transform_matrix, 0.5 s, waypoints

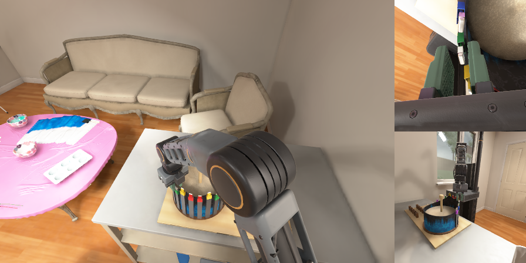R 391 327 969, 0 1 -100, 76 -65 -1, 20. Base. Camera 23 181 1573, 74 12 -66, 16 -99 0
matrix: 0.652 0.758 -0.001 0.391 0.758 -0.652 0.007 0.327 0.005 -0.005 -1.000 0.969; gripper: 0.020
base: 0.000 0.000 0.000

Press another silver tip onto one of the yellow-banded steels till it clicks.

matrix: 0.570 0.821 0.001 0.404 0.821 -0.570 0.009 0.287 0.008 -0.005 -1.000 1.054
